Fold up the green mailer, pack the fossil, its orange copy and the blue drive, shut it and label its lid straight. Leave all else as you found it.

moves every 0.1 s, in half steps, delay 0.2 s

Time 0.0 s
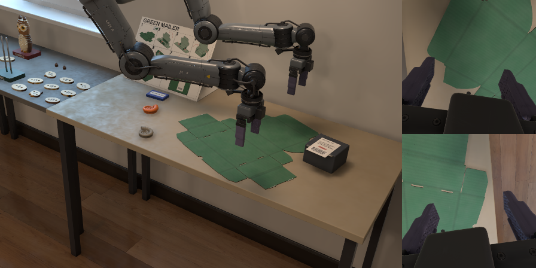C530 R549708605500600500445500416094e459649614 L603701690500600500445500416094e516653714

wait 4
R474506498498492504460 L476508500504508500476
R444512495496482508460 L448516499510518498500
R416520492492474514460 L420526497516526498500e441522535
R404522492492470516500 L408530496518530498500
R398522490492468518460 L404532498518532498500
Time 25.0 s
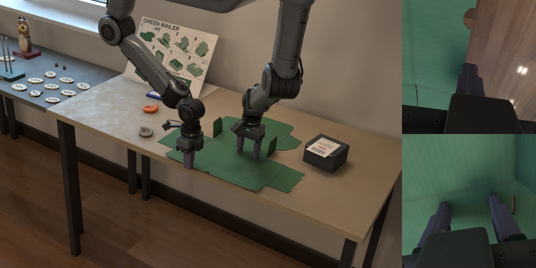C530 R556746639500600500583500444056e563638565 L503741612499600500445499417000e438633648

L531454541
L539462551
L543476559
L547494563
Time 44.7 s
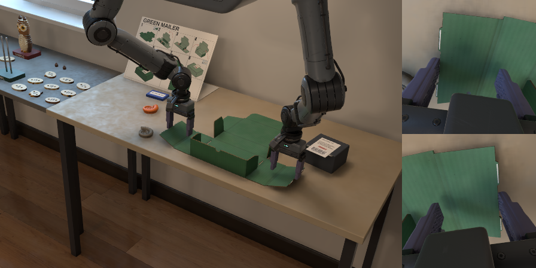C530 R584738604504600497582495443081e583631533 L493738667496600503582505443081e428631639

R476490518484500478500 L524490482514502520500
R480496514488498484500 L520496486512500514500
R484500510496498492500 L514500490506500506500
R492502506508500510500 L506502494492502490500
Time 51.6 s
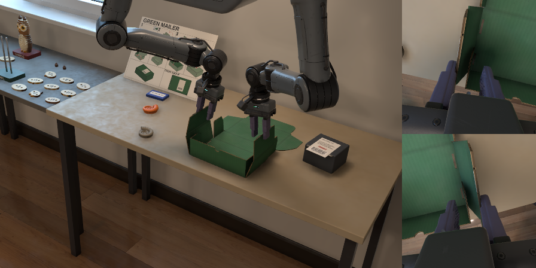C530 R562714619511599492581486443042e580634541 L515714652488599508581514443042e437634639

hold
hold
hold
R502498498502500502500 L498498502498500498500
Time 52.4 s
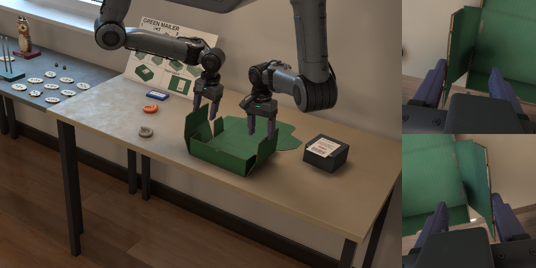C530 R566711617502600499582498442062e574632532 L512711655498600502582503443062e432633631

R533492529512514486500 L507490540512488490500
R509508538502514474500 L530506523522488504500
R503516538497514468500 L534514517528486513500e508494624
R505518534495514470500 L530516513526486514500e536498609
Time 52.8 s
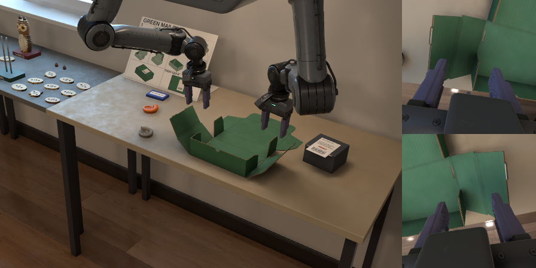C530 R572709619507599508577500436062e586630532 L511708661507600507586498449062e426630637

R505522536488508490500 L534524517512492514500
R501528540480500512500 L543530529498498514500
R499534532474494524500 L548532527484502512500
R504530526473490532500e373528550 L542530527472508507500
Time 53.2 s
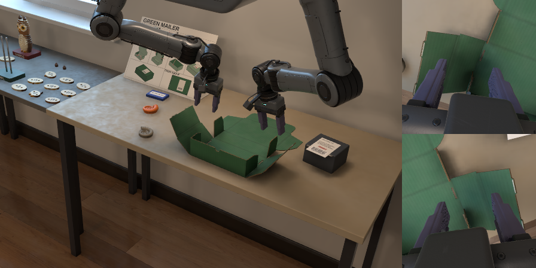C530 R574714629519598498571485431062e586634547 L520714667494598519589514457062e438633648

R504526520475490540500e387518566 L532528527462512505500
R500530514475490542500e422508589 L522534522458512505500
R508538518475488540500 L524550520460512503500
R502544518479490536500 L522556516468510501500
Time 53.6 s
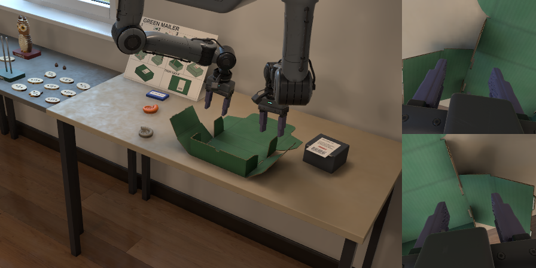C530 R574720633495598481578492438062e563639562 L527720672489599497585508448062e460638635

R498544512490494520500 L512548508
R498536500 L502536500
R498520494 L496520498500500500500
hold
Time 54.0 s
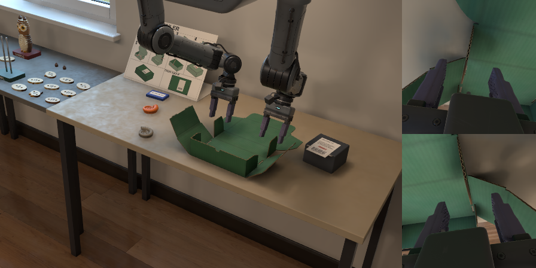C530 R574729637477592468583502444062e565637578 L531731675488597479582498443062e472637642

hold
hold
L498500500500500500460
L500500504500500500460
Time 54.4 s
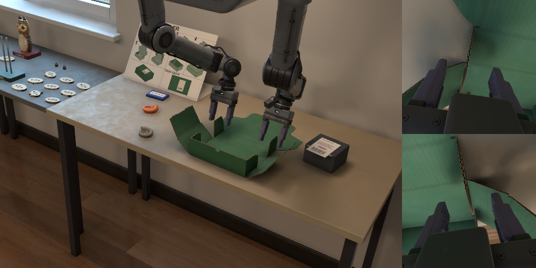C530 R574731636477592469583501444062e565637578 L531732674488597479582498443062e472637642

L500500504500500500460
hold
hold
L500500502500500500460
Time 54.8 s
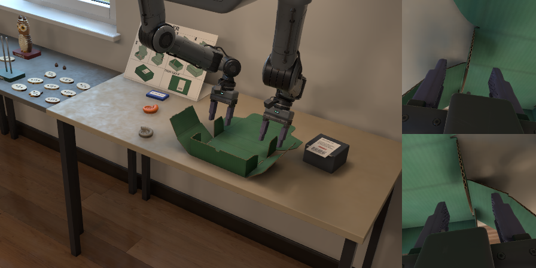C530 R574731636477592469583501444062e565637578 L531732675488597479582498443060e473637642

L500500502500500500462
hold
hold
hold
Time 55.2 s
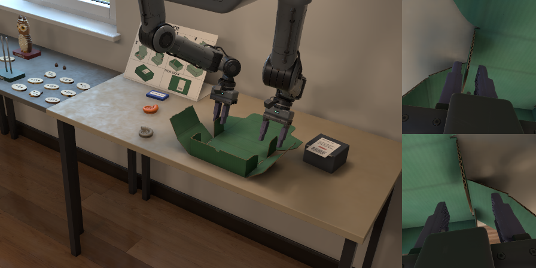C530 R574731636477592469583501444062e565637578 L530732675488597479582498443022e473637642

hold
hold
hold
L496498496508500496500
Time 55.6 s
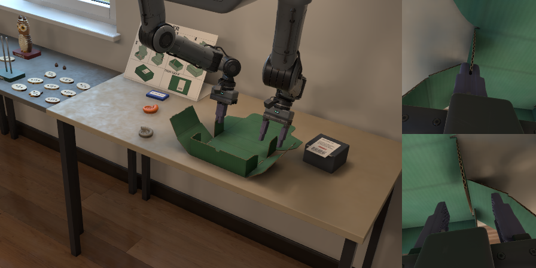C530 R574731636477592469583501444062e565637578 L530732675488597479582498443002e473637642

R500500502 L494494494518500490500
L486494486530500481500
L484492482541500471500
L484494474545502467500
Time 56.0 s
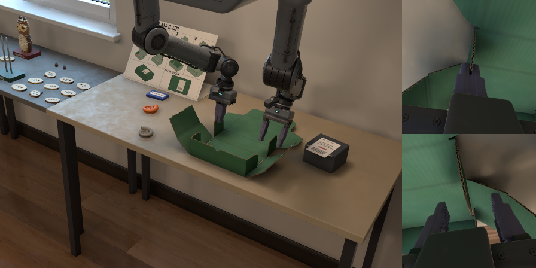C530 R574731636477592469583501444062e565637578 L529731674495600492582499443002e461638639

L485496468547502465500
R502500502 L483500470547502467500
L480504474543502469500
L484504482534502477500
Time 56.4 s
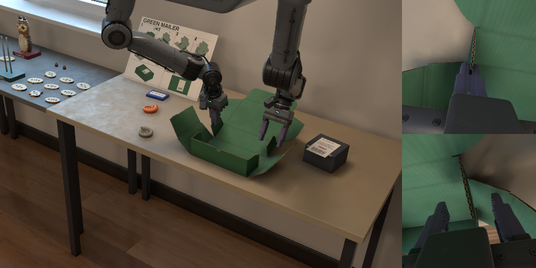C530 R574731637477592469583501444062e565637579 L526730668520595526582499443002e437633645

R500500500 L488504490524500486500
L496504498514500492500
R500500502
hold
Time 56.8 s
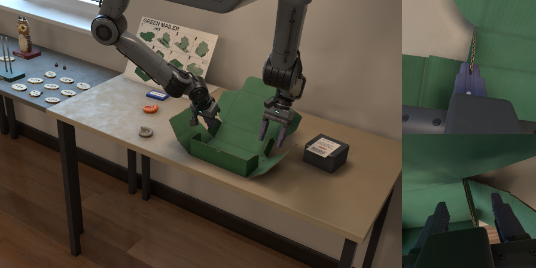C530 R574731637477592469583501444062e565637579 L523730664531585542581499442002e434633644

hold
R500500500500500500460
R500500500500500500460
R500500500500500500460
hold
R500500500500500500460
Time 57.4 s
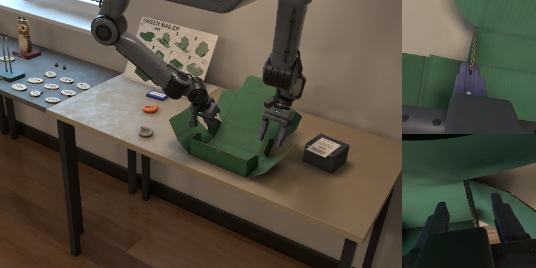C530 R574731637477592469583501444049e565637579 L523730664532585542581499442002e434633644

R500500500500500500460
R500500500500500500472
hold
hold
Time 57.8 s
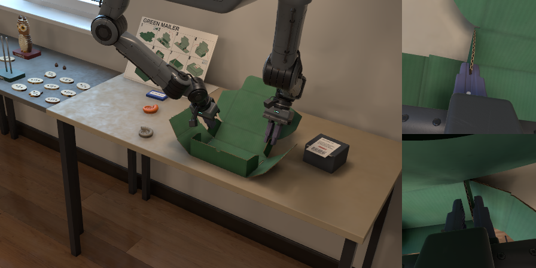C530 R574731637477592469583501444003e565637579 L523730664532585542581499442002e434633644

L500502502
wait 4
L500502502502500500540
L500502502502500500540
L500502502500502500540
L500502502500502500540
L500502502502500500540
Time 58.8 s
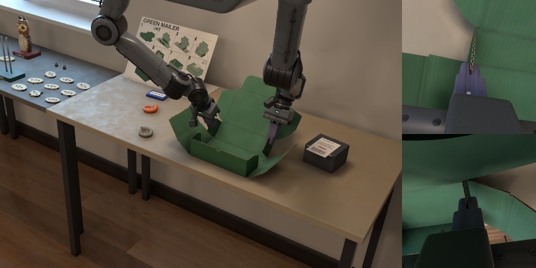C530 R574731637478592468583501444002e565637579 L523730665531585542581499442002e434633644

L500500502502500500540
L500500502500500500534
L500500502
hold
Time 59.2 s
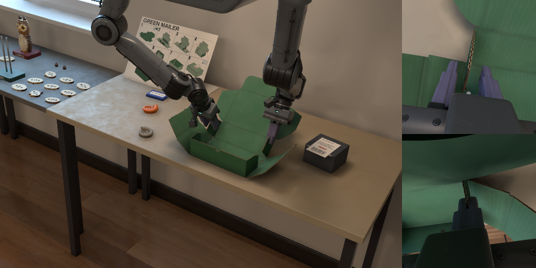C530 R574731637477592468583501444002e565637579 L523731665532585542581499442048e434633644

hold
L494486494
R498500498506502496500 L484458480
R496500494514502490500 L471434471498502498500e448476513
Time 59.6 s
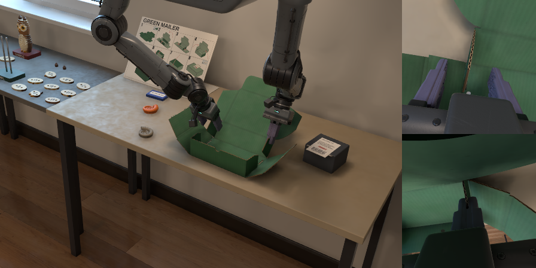C530 R574731637477592468583501444002e565637579 L523729664532585542581499442060e433632644

R494502488520500486500 L456420473490506492500e419456531
R490504486526500482500 L442420493482512486500e395428550
R488504488530500479500 L432432519474518480500e387396578
R486504486532500477500 L423454537466520477500e404380594
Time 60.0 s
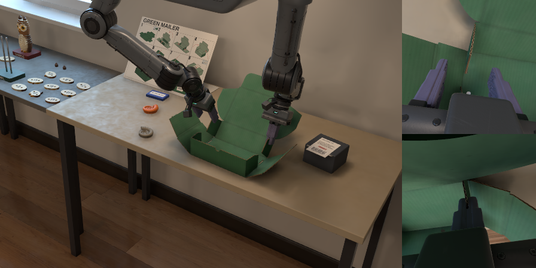C530 R574731635484596478583501444002e563639566 L516715659537585537579492439060e416622651

R486506484534500475500 L413484546462516485500e434388587
R486508480536498475500 L407512550460512493500e465412569
R488510480536498475500 L407530550460510499500e485440552
R488510482534500477500 L415548546458508501500e505476536
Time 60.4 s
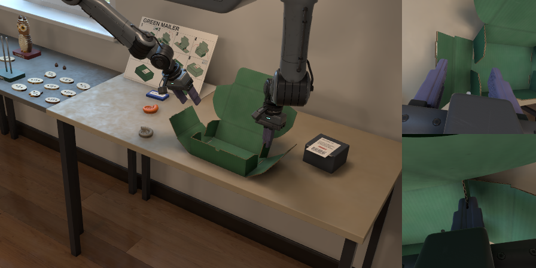C530 R570731632502600503583500444002e573636547 L498708668550586510569467435060e401600668

R492510486528500481500 L435570535454506503500e534522525
R496508490522500484500 L460578519456504503500
R498506494514500490500 L480568508464502503500
R498504496508500494500 L488548502474502504500
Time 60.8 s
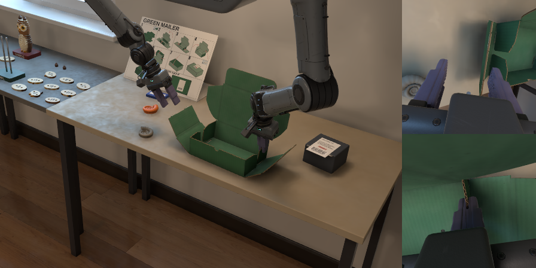C530 R568733628518595526583500444002e581634541 L482720676550584480566448445060e407602674

R500502498506500496500 L496524502
R500502500 L498506502496500502500
hold
L500500502
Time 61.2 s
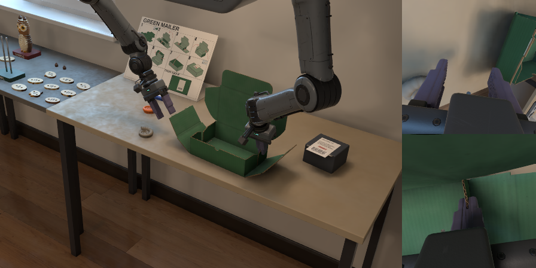C530 R568734627522592531583500444002e581634540 L480729677548581467566441453060e414608675

L504506496500500498500
L512518492496500494500
L518530486492500488500
L524536484488500484500
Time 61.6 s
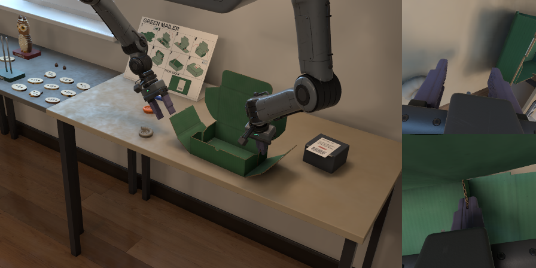C530 R568734627522592531583500444002e581634541 L481730676550579465565439455060e416610675

L528530479488500484500
L539506473486500482500
L545484467484500480500
L549474467484500478500
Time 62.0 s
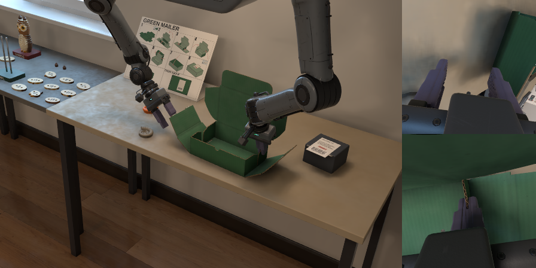C530 R568734627522592531583500444002e581634541 L487736672558570459558429460060e427618673

L551474467486500478500
L553478465486500480500
L551482465488500484500
L549488465
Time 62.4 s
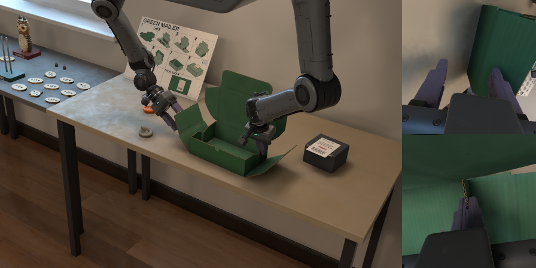C530 R568734627522592531583500444002e581634541 L499730664570553451543415470060e432622672

L545492467500500500500
L543492469504500506500
L534492477506500508500
hold
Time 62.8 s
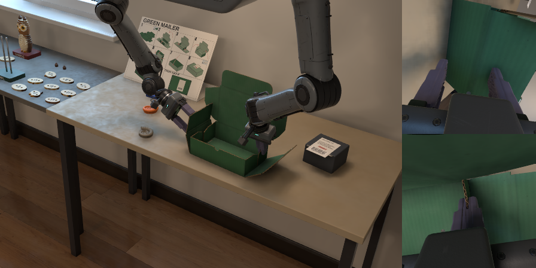C530 R568734627522592532583500444002e581634541 L508728657571550450541413472060e432623669

L504498498
hold
hold
hold
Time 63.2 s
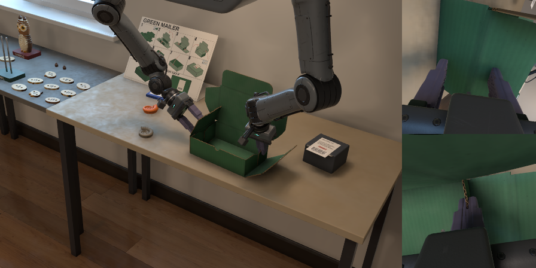C530 R568734627522592532583500444002e581634540 L511727655569553451543415470060e430623668

L524496484504500506500
L545494471508500512500e492500492
L537498473516500522500
R498500500500498500500 L518504486525500536500
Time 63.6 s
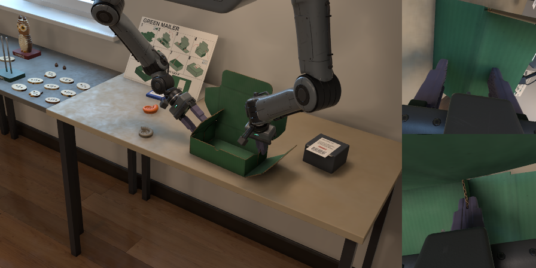C530 R568734627522592532582500443002e581634540 L516727652567557453547418467060e430624667

L510512492533500547500
L510516494535500551500
L508518494537500553500
L506518496537500553500
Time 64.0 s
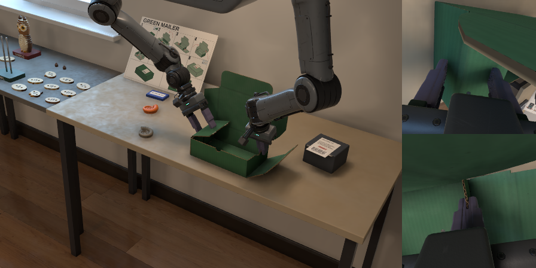C530 R568734627522592531583500444002e582634540 L519729650544584469569446452060e429624666

L504516496535500549500
L500516498531500543500
L498512500523500532500
L498508500516500524500e544514491
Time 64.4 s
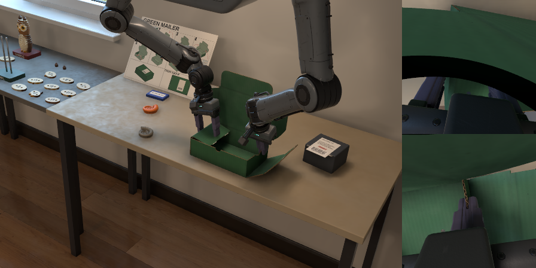C530 R568734627522592531583500444002e582634540 L520732649511599493581487443060e441630663

L498506500510500514500
L498502500
L496502500
hold
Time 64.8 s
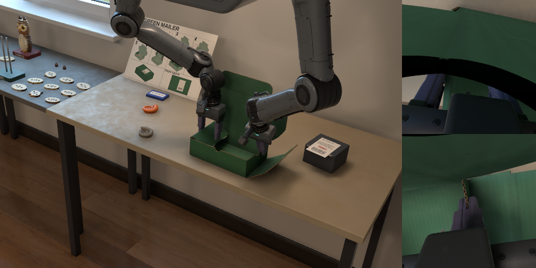C530 R568734627522592531583500444002e582634540 L520733649500600500582500443060e447632662

hold
L488500506500500500460
L478498514500500500460
L476498516500500502460
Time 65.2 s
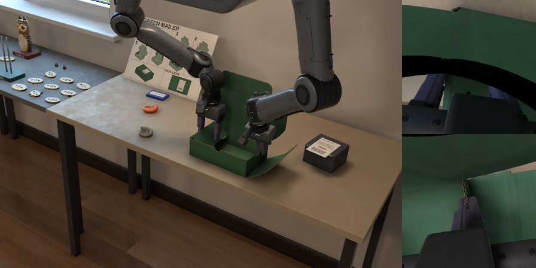C530 R568734627521592531583500444002e582634540 L519733649500600500582500443060e446631662

L482500512
L486502510
L486504510502500502460
L492506506500500502461
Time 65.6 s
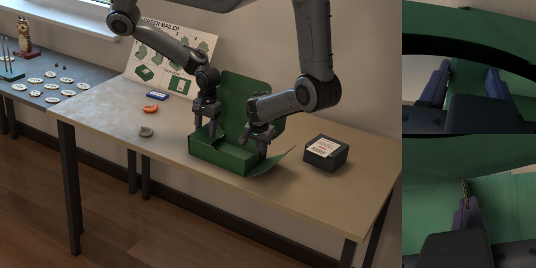C530 R567734627521593531583500445002e582634541 L516732652501600500582499443039e443630663

L498506502500500500500
L498506502494500492500
L498508502488500484500
L500506500492498488500
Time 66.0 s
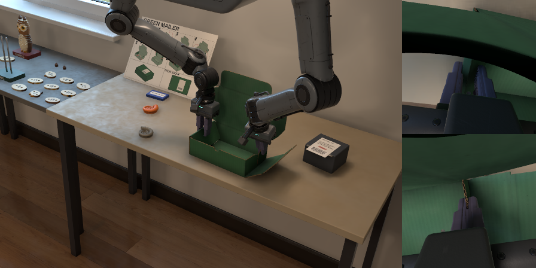C530 R568734627521593531583500444002e582634540 L515733652505600497582494442010e441629664

L500504500500498498500
L500506500510500514500
L502506500520500526500
L502506498514500520500
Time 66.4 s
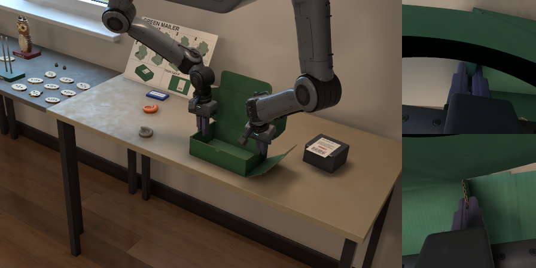C530 R568734628522592531583500444002e582634541 L515733653502600499582498442009e442630663

hold
L496504502500500498500e502496508
L496502502494500492500
L498502502496500494500
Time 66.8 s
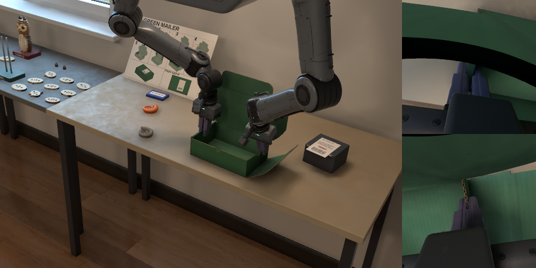C530 R568734627522592531583500444002e582634540 L515733652497600502582503442009e444630663

hold
hold
hold
hold
L500504500500498500509
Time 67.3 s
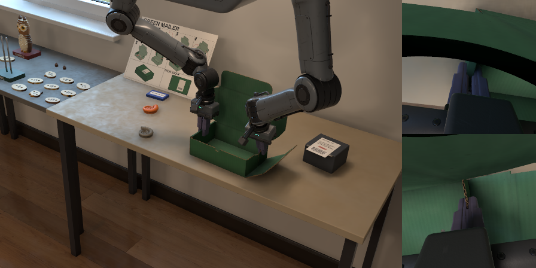C530 R568734627522592531583500444002e582634540 L515733653500600500582500442008e443630664

L502508498
L502512498
L500516500
L500518498
L500520498498500500509
L500522498
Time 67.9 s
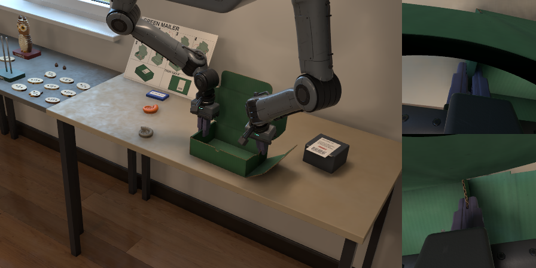C530 R568734627522592531583500444002e581634541 L515734653500600500582500442010e443630663

L500522500500498500500
L500524498
hold
hold
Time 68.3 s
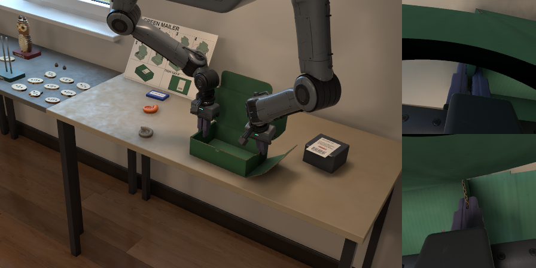C530 R568734627522592531583500444002e581634540 L515734653500600500582500442010e444630663

hold
hold
hold
L500518498
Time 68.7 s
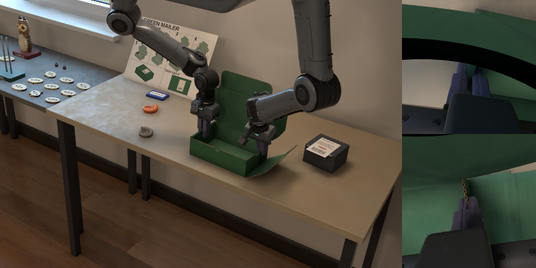C530 R568734627522592531583500444002e581634540 L515734653500600500582500442010e444630663

L500512500
L500506500
L500502500
hold
hold
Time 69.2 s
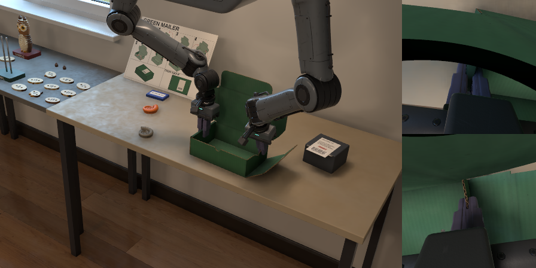C530 R568734627522592532583500444002e582634540 L515734653500600500582500442010e443630663

hold
R500500500500500500540
R500500500500500500540
R500500500500500500540
R500500500502500500540
R500500500502500500540
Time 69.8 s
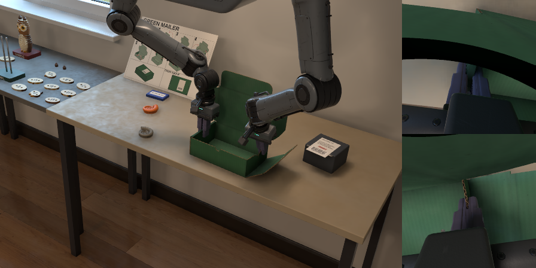C530 R568734627522592531583499444006e582634541 L515734653500600500582500443010e443630663

R500502498500500500540 L500502498
hold
hold
R500498500
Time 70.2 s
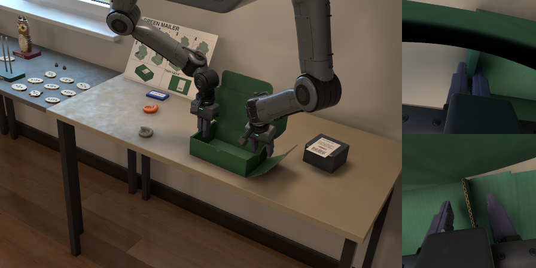C530 R568734627522592532583500444060e581634540 L515734653500600500582500443010e443630663

R498494498
R496486494498500502500
R490470488486502510500
R488454480478504518500
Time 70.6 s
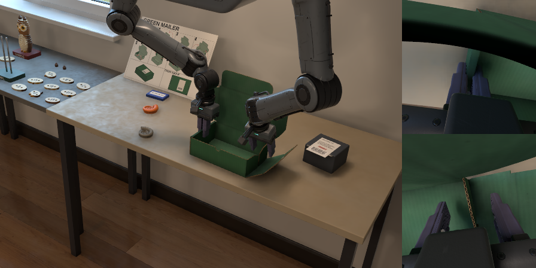C530 R567732626520593530583500444060e582633539 L515734653500600500582500443010e443630663

R503436466496498518500
R521424452518494514500
R545418441526492508500e560426393
R561424441528492507500e580410405
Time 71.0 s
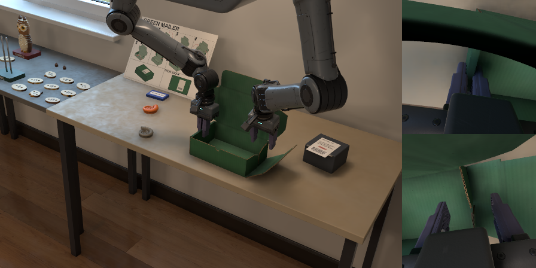C530 R568719620509595529583509445060e585627525 L515734653500600500582500443010e443630663

R577458439520492516500e593408434
R585496436509492528500e597416468
R589526436501490540500
R581548435495490548500
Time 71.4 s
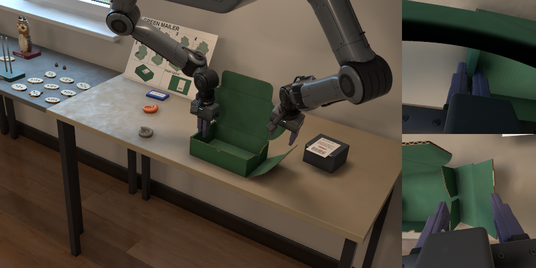C530 R584709606496590543584526452060e604608511 L515734652500600500582500443010e443630663

R555566453491494550500
R524582474491496548500
R502586494495496546500e502568596
R484578510503496540500
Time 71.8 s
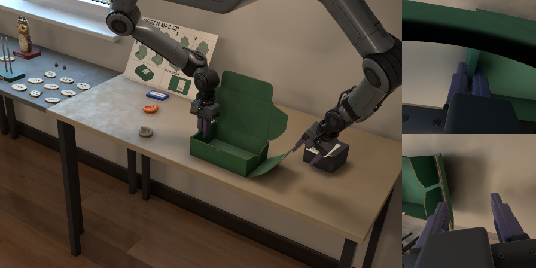C530 R595726596458583537570556455060e612609520 L515734652500600500582500443010e443630663

R470562523511498532500
R455528529514500526500
R455494531514500522500
R455478529514500520500
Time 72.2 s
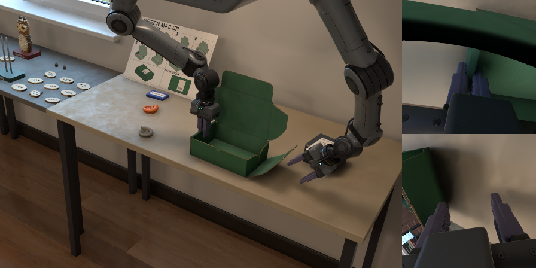C530 R589736601441568542556573461060e609622540 L515734652500600500582500443010e443630663

R453474533514500520500
R449478535514500520500
R449482535512500518500
R451486535508500510500e490508510
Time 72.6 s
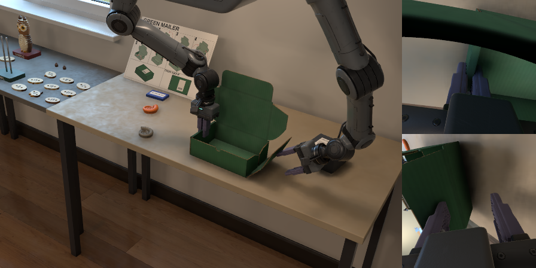C530 R579730608431553549544585469060e607625546 L515734652500600500582500443010e443630663

R453490531502500502500
R455492527496500494500
R462494525494500492500
R480496514496500494500
